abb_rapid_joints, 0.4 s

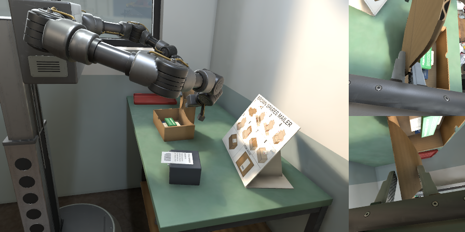R joints 73 26 -87 67 -42 33 44, 619 -55 1020, -3 84 -53, -100 -4 -1, 40. L joints 85 32 -111 78 -25 31 -119, 617 107 1020, 3 -77 -64, -100 -3 0, 8. Torso joints 856. Base. Camera 244 -1074 1407, 25 89 -38, 97 -25 6
T_ROB_R: MoveAbsJ [72.7,26.3,-86.7,67.4,-42.3,32.7,44.3], vmax, fine, tool0;
T_ROB_R: g_MoveTo 39.7;
T_ROB_L: MoveAbsJ [85.4,31.9,-110.5,77.6,-24.6,31.2,-118.8], vmax, fine, tool0;
T_ROB_L: g_MoveTo 7.6;
Set_torso [855.8];
Set_base [0.0,0.0,0.0];

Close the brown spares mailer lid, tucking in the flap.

T_ROB_R: MoveAbsJ [72.9,23.9,-86.7,65.2,-42.2,32.5,44.6], vmax, fine, tool0;
T_ROB_R: g_MoveTo 20.0;
T_ROB_L: MoveAbsJ [85.4,31.9,-110.4,77.9,-24.5,30.8,-118.6], vmax, fine, tool0;
T_ROB_L: g_MoveTo 0.0;
Set_base [-0.1,0.0,0.0];
